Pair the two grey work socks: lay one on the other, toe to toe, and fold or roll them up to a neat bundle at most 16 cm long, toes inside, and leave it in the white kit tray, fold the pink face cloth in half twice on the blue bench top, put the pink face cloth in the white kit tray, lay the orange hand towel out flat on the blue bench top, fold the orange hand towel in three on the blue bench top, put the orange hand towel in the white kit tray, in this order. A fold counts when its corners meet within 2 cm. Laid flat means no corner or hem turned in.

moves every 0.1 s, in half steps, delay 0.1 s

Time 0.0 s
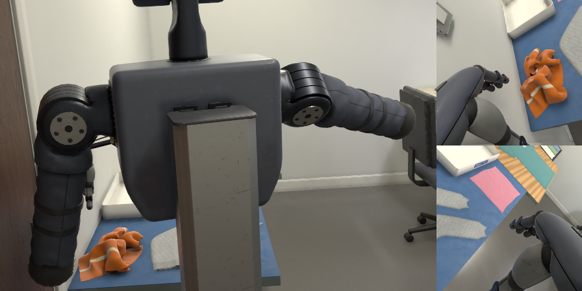C515 R531604627500600500476500597096t515488623i521606624m504606625r487607622l472604602e601573557 L407620580500600500524500403096t515512623i521394624m504394625r487393622l472396602e406626498

hold
B500500498
B500500494
B501500490
B501500490
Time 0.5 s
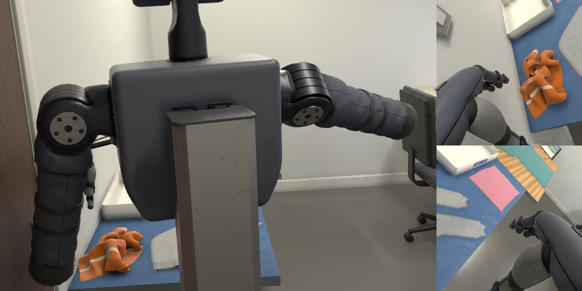C515 R532604627500600500477500597096t515488623i521606624m504606625r487607622l472604602e602573557 L408620581500600500522500403096t515512623i521394624m504394625r487393622l472396602e406626498

hold
hold
hold
hold
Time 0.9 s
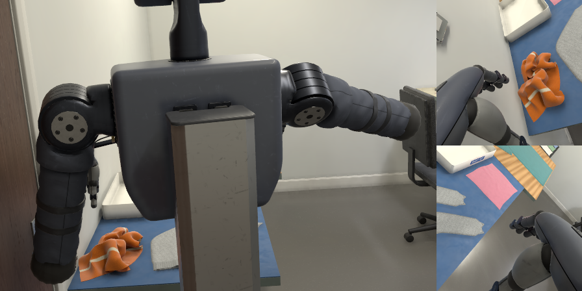C515 R535604626500600500479500598096t515488623i521606624m504606625r487607622l472604602e603573555 L409620582500600500521500402096t515512623i521394624m504394625r487393622l472396602e406626500

hold
hold
hold
hold
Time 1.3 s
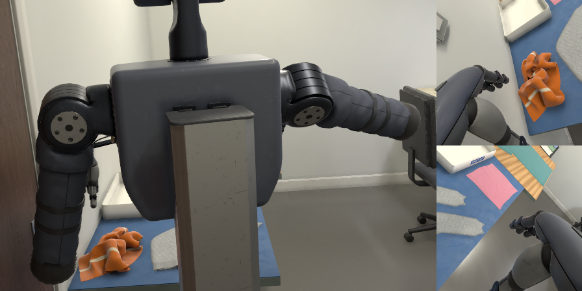C515 R535604626500600500479500598096t515488623i521606624m504606625r487607622l472604602e603573555 L409620582500600500521500402096t515512623i521394624m504394625r487393622l472396602e406626500

hold
hold
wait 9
Le519504504
Le542508508
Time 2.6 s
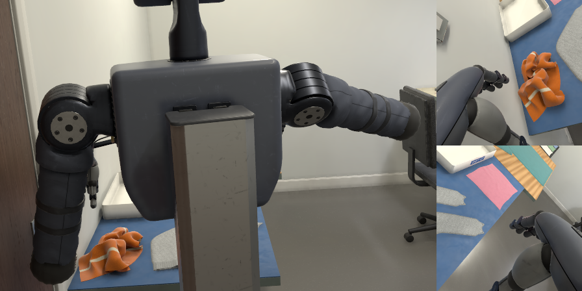C515 R534604626500600500479500598096t515488623i521606624m504606625r487607622l472604602e603573555 L409620582500600500521500402096t515512623i521394624m504394625r487393622l472396602e408626500

Le549510508
hold
hold
hold
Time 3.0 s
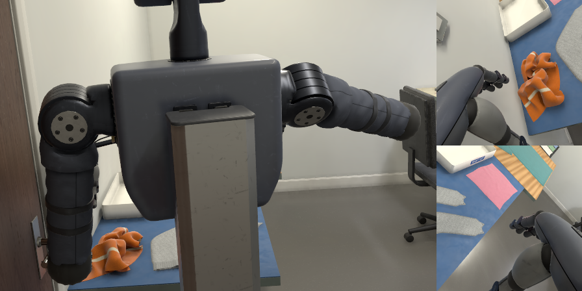C515 R535604627500600500479500598096t515488623i521606624m504606625r487607622l472604602e603573555 L409620582500600500521500402096t515512623i521394624m504394625r487393622l472396602e414627501

hold
B500500499
B500500495
B500500489
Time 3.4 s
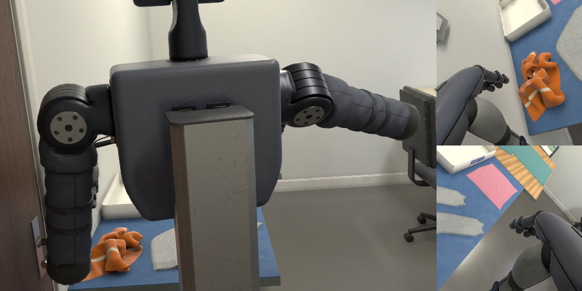C515 R535604626500600500479500598096t515488623i521606624m504606625r487607622l472604602e603573554 L410620582500600500521500402096t515512623i521394624m504394625r487393622l472396602e414627502

B500500483
B500500477
R501500498 B500500472
B500500467
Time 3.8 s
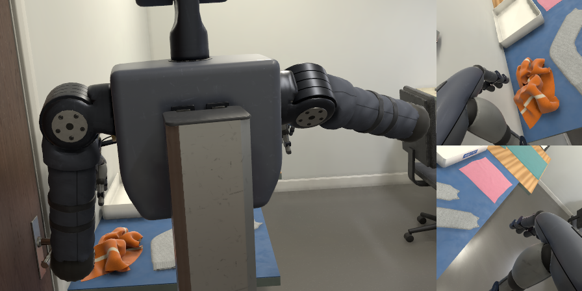C515 R545604623500600500486500599096t515488623i521606624m504606625r487607622l472604602e608573546 L416620587500600500514500401096t515512623i521394624m504394625r487393622l472396602e415627507

R503500499 L502500501 B500500461
B500500456
B500500452
B500500448
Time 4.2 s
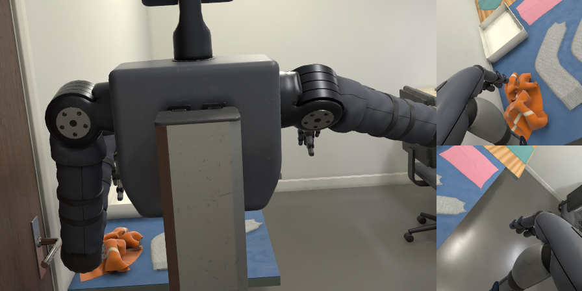C515 R563604614500600500499500600096t515488623i521606624m504606625r487607622l472604602e615573530 L431620596500600500501500400096t515512623i521394624m504394625r487393622l472396602e419627516

B500500443
R501498498 B500500438
L501498498 B500500435
B500500432
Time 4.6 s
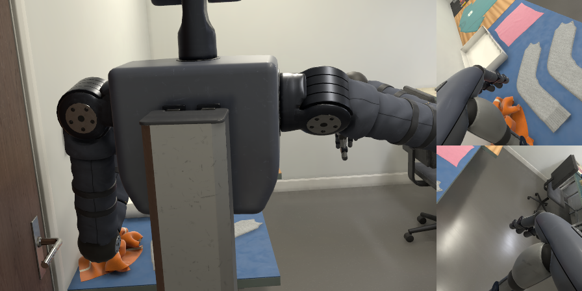C515 R583604600500600500515500599096t515488623i521606624m504606625r487607622l472604602e621573512 L450620603500600500485500401096t515512623i521394624m504394625r487393622l472396602e425627525

B500500428
L500500500 B500500425
B500500423
B500500421
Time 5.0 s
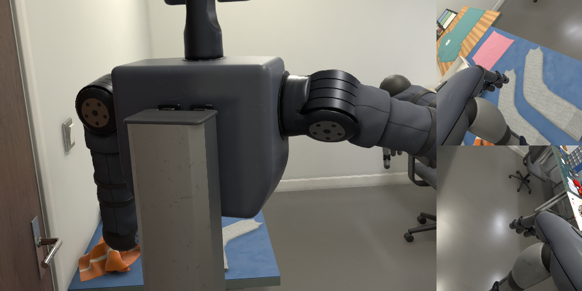C515 R610604572500600500539500592096t515488623i521606624m504606625r487607622l472604602e624573474 L482620609500600500461500408096t515512623i521394624m504394625r487393622l472396602e439627540

L501500498 B500500419
R499500497 B500500417
B500500416
B500500415
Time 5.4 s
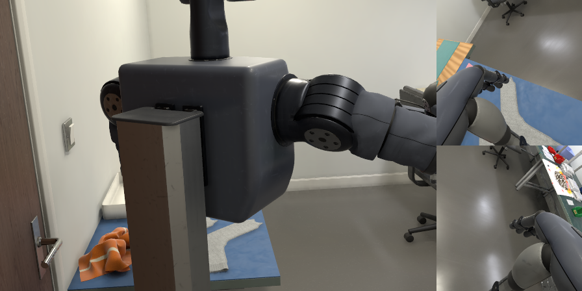C515 R629604538500600500561500579096t515488623i521606624m504606625r487607622l472604602e618573439 L515620606500600500439500421096t515512623i521394624m504394625r487393622l472396602e456627550

B500500415
B500500415
B500500416
B500500417
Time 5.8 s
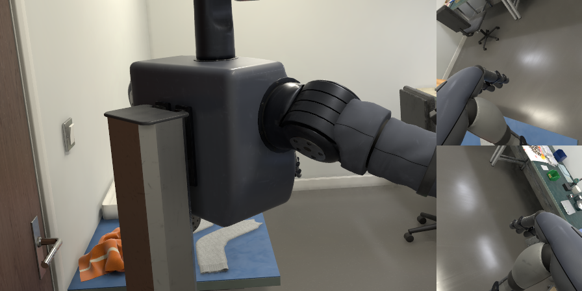C515 R639604499500600500580500561096t515488623i521606624m504606625r487607622l472604602e602573407 L546620594500600500420500439096t515512623i521394624m504394625r487393622l472396602e474627556

B500500418
B500500419
B500500421
B500500424
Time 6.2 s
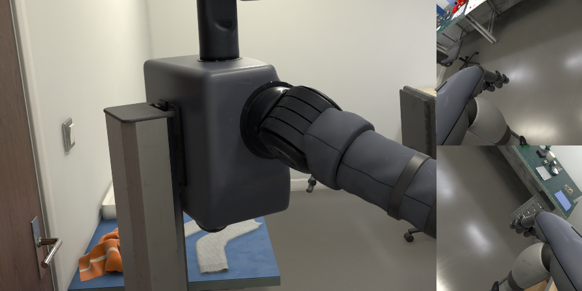C515 R638604461500600500592500539096t515488623i521606624m504606625r487607622l472604602e580573381 L572620576500600500408500461096t515512623i521394624m504394625r487393622l472396602e493627557

B500500427
L499500502 B500500430
B500500433
B500500437
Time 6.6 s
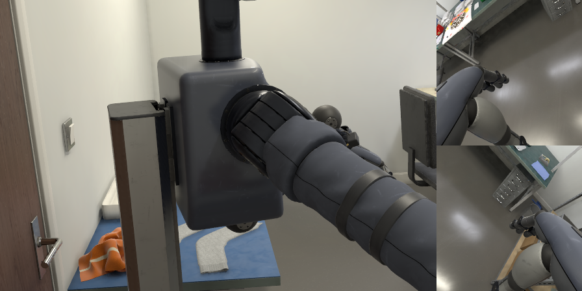C515 R630604429500600500598500518096t515488623i521606624m504606625r487607622l472604602e556573363 L590620556500600500402500482096t515512623i521394624m504394625r487393622l472396602e509627554

R501500503 B500500441
B500500445
L499500502 B500500450
B500500455
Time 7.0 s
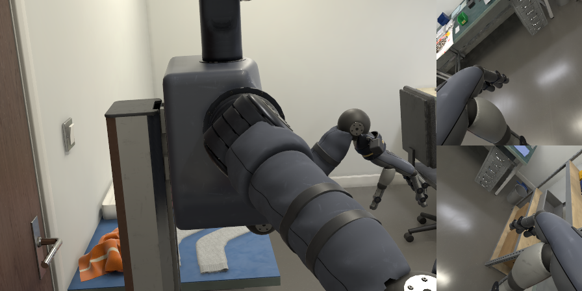C515 R619604406500600500600500501096t515488623i521606624m504606625r487607622l472604602e535573353 L601620537500600500400500499096t515512623i521394624m504394625r487393622l472396602e521627549

B500500460
B500500464
B500500470
B500500475
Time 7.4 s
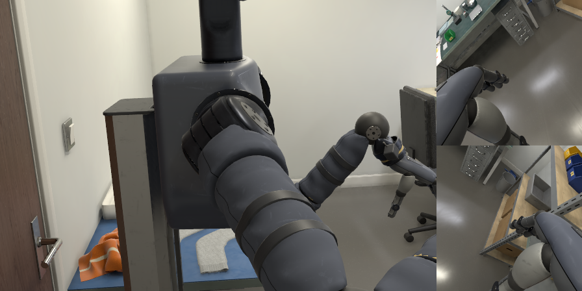C515 R610604391500600500600500490096t515488623i521606624m504606625r487607622l472604602e521573348 L607620524500600500401500510096t515512623i521394624m504394625r487393622l472396602e529627545

L499500502 B500500481
R501498503 B500500486
R502498504 L500500504 B500500492
L501500503
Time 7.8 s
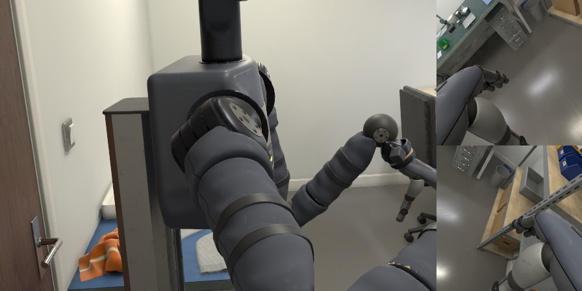C515 R606604386500600500599500486096t515488623i521606624m504606625r487607622l472604602e515573347 L608620519500600500401500515096t515512623i521394624m504394625r487393622l472396602e531627543

B503500503
B508500509
B513500514
B517500519
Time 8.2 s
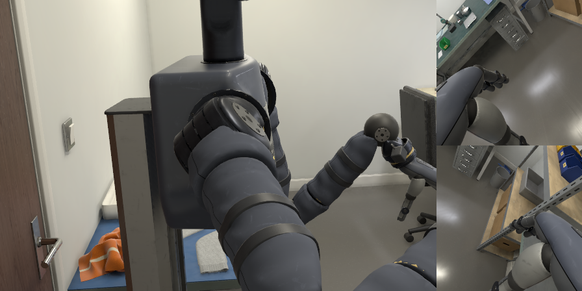C515 R611603388500600500599500488096t515488623i521606624m504606625r487607622l472604602e521573347 L610620521500600500401500512096t515512623i521394624m504394625r487393622l472396602e533627544

B521500524
L501500503 B526501529
R501500503 B530501533
B535501536
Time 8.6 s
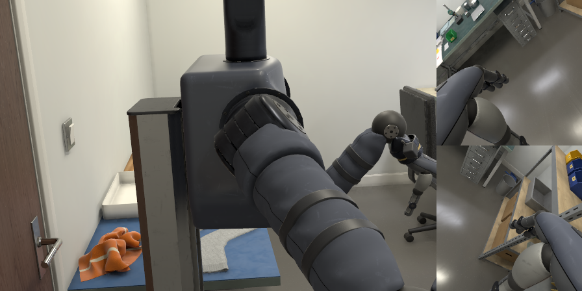C515 R629603398500600500600500496096t515488623i521606624m504606625r487607622l472604602e543574350 L617620530500600500400500504096t515512623i521394624m504394625r487393622l472396602e539627546

R503502502 B539501540
B543502546
B546502551
R502500504 B550503553
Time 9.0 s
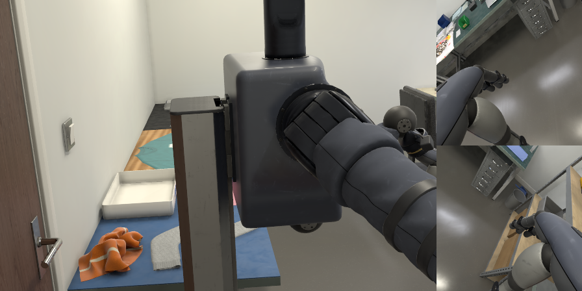C515 R658604417500600500599500510096t515488623i521606624m504606625r487607622l472604602e580574357 L628620546500600500400500490096t515512623i521394624m504394625r487393622l472396602e548627551

B554503556
B557503559
B559503562
L501502503 B562504566
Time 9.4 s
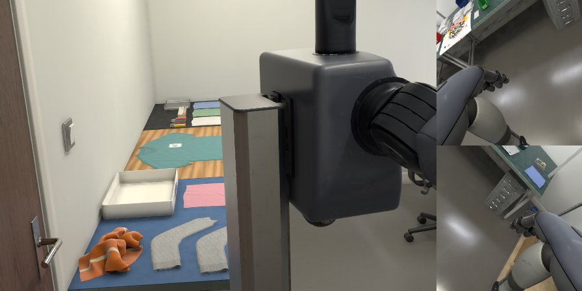C515 R692604448500600500596500528096t515488623i521606624m504606625r487607622l472604602e626574375 L639620570500600500404500472096t515512623i521394624m504394625r487393622l472396602e559627560

B565504568
B567505570
B568505572
B570505573
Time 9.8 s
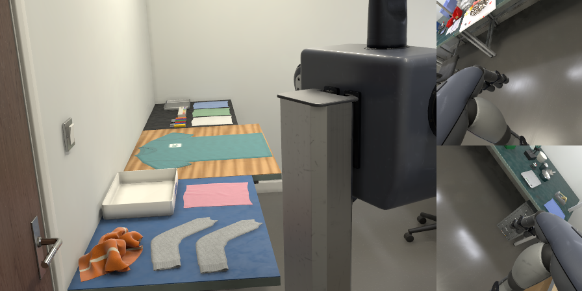C515 R724604493500600500587500548096t515488623i521606624m504606625r487607622l472604602e675574407 L645620600500600500412500452096t515512623i521394624m504394625r487393622l472396602e569627572

B572505574
B573506576
B573506577
R497498505 B573506576
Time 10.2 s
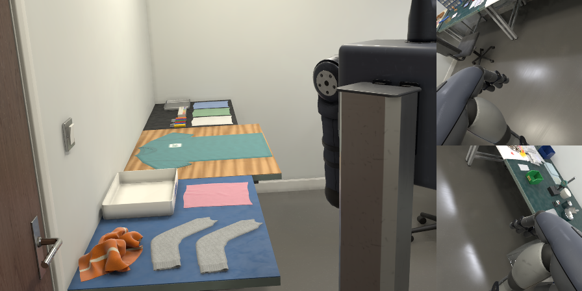C515 R747604547500600500574500568096t515488623i521606624m504606625r487607622l472604602e720574453 L645620633500600500426500432096t515512623i521394624m504394625r487393622l472396602e578627588

L496500502 B574506576
B574506576
B573506576
B572506575
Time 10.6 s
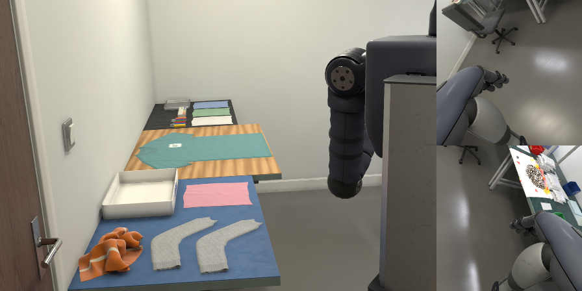C515 R756604607500600500555500583096t515488623i521606624m504606625r487607622l472604602e753574509 L637620666500600500445500417096t515512623i521394624m504394625r487393622l472396602e582627606

B571506574
B570505572
B568505570
B566505569
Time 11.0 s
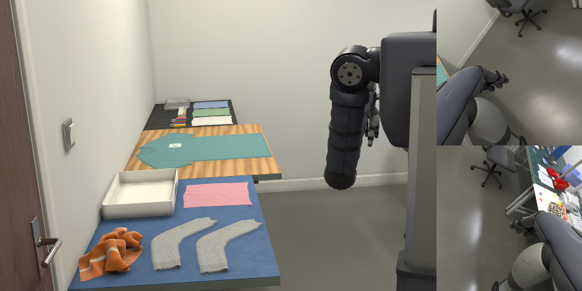C515 R751604665500600500535500594096t515488623i521606624m504606625r487607622l472604602e770574568 L622620694500600500465500406096t515512623i521394624m504394625r487393622l472396602e582627624

B564505566
B562504562
B559504559
B556504557
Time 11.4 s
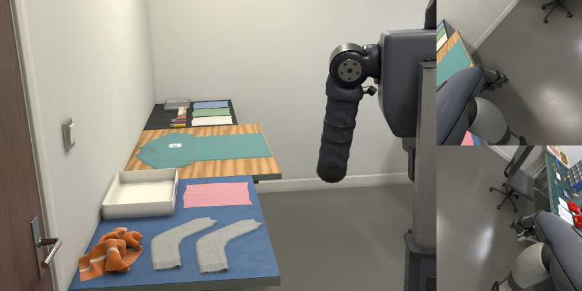C515 R735604714500600500514500599096t515488623i521606624m504606625r487607622l472604602e774574623 L602620716500600500486500401096t515512623i521394624m504394625r487393622l472396602e579627639

R499498497 B553503553
B549503548
B546502545
B542502540
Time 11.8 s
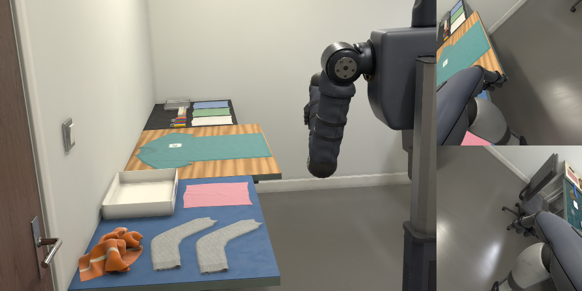C515 R716604751500600500498500600096t515488623i521606624m504606625r487607622l472604602e769574668 L584620731500600500502500400096t515512623i521394624m504394625r487393622l472396602e573627650

R500500496 L501498498 B538502536
B534501532
B530501527
B525501523
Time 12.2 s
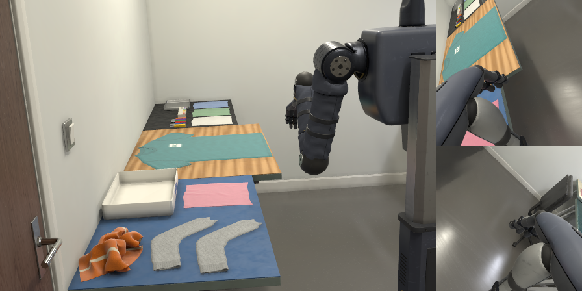C515 R699604774500600500486500599096t515488623i521606624m504606625r487607622l472604602e761574697 L570620739500600500514500401096t515512623i521394624m504394625r487393622l472396602e569627658

B521501519
R503496495 L502500497 B516500514
B512500510
L504498498 B507500507
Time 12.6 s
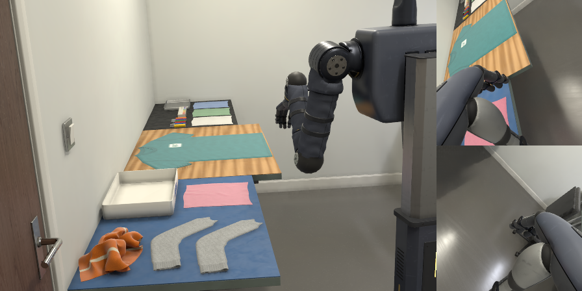C515 R690604784500600500481500598096t515488623i521606624m504606625r487607622l472604602e757573710 L564621743500600500519500402096t515512623i521394624m504394625r487393622l472396602e567627662

R501500498
B502500506
L499498497 B504500513
B506500520
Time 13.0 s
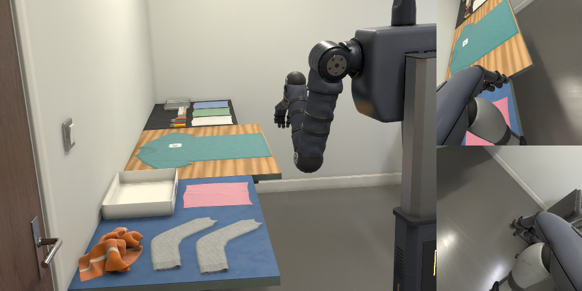C515 R688604786500600500479500598096t515488623i521606624m504606625r487607622l472604602e755573714 L562620742500600500520500402096t515512623i521394624m504394625r487393622l472396602e566627662

B509500526
R496500502 L496502502 B512501533
B514501538
R497500501 B516501543
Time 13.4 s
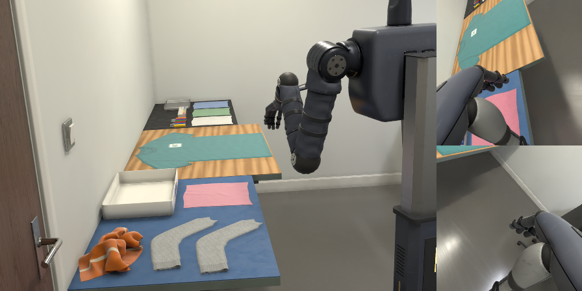C515 R671604795500600500470500595096t515488623i521606624m504606625r487607622l472604602e746574731 L551620739500600500530500405096t515512623i521394624m504394625r487393622l472396602e563627659

L499500497 B518501549
R497500501 B520501556
B522501561
B524502565
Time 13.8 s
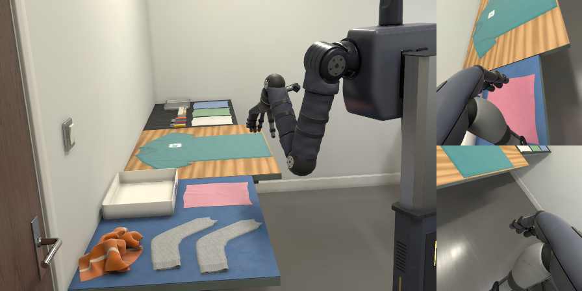C515 R641604807500600500454500589096t515488623i521606624m504606625r487607622l472604602e726574756 L533620731500600500546500411096t515512623i521394624m504394625r487393622l472396602e558627654

B526502569
L497500498 B527502572
B527502575
B528502578
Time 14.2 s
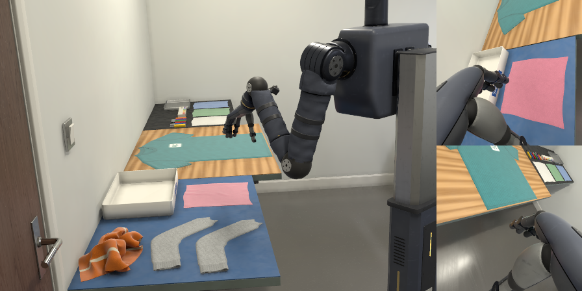C515 R600604815500600500435500576096t515488623i521606624m504606625r487607622l472604602e694574785 L511620715500600500565500424096t515512623i521394624m504394625r487393622l472396602e554627647

B529502579
R497498498 B529502581
B529503582
B529503581
